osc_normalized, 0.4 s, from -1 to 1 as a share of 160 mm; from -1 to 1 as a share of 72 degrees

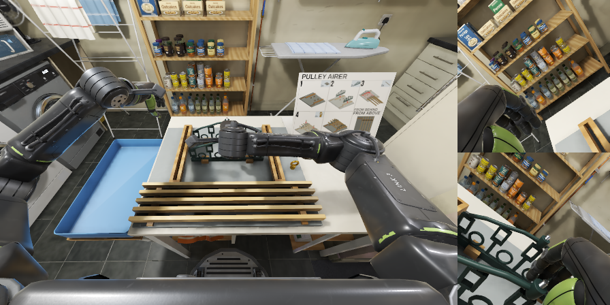R 497 8 134, 27 0 -96, 96 1 27, 34, tips 15 22 124, 21 71 126, 4 71 125, -12 72 122, -27 74 109. L 573 250 224, 28 -1 -96, -96 0 -28, 34, tips 15 -22 124, 21 -71 125, 4 -71 126, -12 -72 122, -27 -74 109. Base. Head 0 50. Camera 100 2 546, 64 0 -77, 0 -100 0

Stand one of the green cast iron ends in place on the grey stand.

[-0.002, -0.004, -0.109, 0.000, 0.000, 0.000, 0.68, 0.001, 0.039, 0.000, 0.000, -0.050, 0.000, 0.000, -0.049, 0.000, 0.000, -0.042, 0.000, -0.001, -0.040, 0.000, 0.000, 0.000, 0.000, 0.000, 0.000, 0.000, 0.29, 0.000, 0.000, 0.000, 0.000, 0.000, 0.000, 0.000, 0.000, 0.000, 0.000, 0.000, 0.000, 0.000, 0.000, 0.000, 0.000, 0.000, 0.000, 0.000, 0.000]
